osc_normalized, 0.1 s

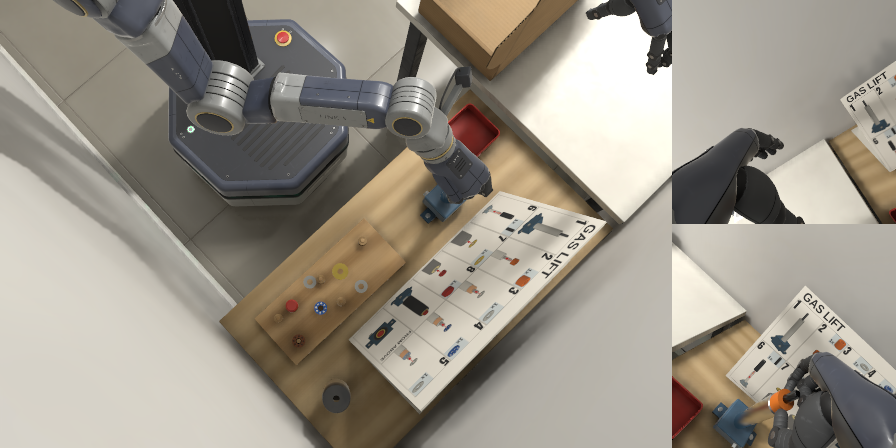R 576 16 193, 2 2 -100, 100 9 2, 10, tips 17 29 107, 18 63 108, 6 45 62, -10 42 56, -22 42 51. L 619 274 405, 0 0 -100, -100 0 0, 96, tips 15 12 123, 21 -106 124, 4 -106 125, -13 -107 122, -28 -104 102. Camera 613 -333 1351, -12 13 -98, 73 68 0

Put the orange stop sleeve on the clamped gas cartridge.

[0.002, 0.000, 0.006, 0.000, 0.000, 0.000, 0.83, 0.000, -0.012, 0.000, 0.000, 0.013, 0.006, 0.000, 0.000, 0.000, 0.000, 0.000, 0.000, 0.000, 0.000, 0.000, 0.000, 0.000, 0.000, 0.000, 0.000, 0.000, -1.00, 0.000, 0.000, 0.000, 0.000, 0.000, 0.000, 0.000, 0.000, 0.000, 0.000, 0.000, 0.000, 0.000, 0.000, 0.000]
